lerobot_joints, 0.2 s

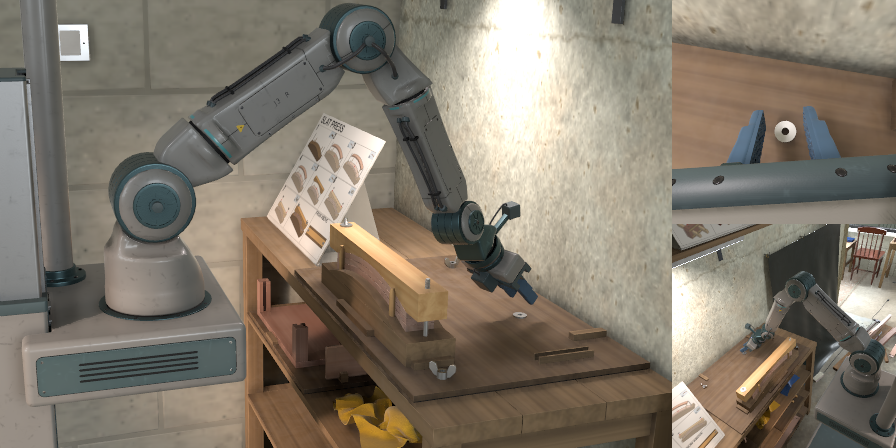R joints 0 49 1 106 149 23 16, 709 54 57, 69 21 -69, 30 -95 1, 36. Torso joints 536. Base. Camera -91 -1303 596, 30 92 -26, 95 -31 1
{"j1.pos": 0.1, "j2.pos": 48.5, "j3.pos": 1.1, "j4.pos": 106.0, "j5.pos": 149.2, "j6.pos": 22.6, "j7.pos": 16.2, "grip.pos": 33, "t1.pos": 536.3, "forward.pos": 0.0, "left.pos": 0.0, "turn_left.pos": 0.0}

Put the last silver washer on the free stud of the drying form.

{"j1.pos": -0.5, "j2.pos": 50.2, "j3.pos": 0.4, "j4.pos": 105.4, "j5.pos": 150.0, "j6.pos": 23.8, "j7.pos": 15.8, "grip.pos": 33, "t1.pos": 536.2, "forward.pos": 0.0, "left.pos": 0.0, "turn_left.pos": 0.0}
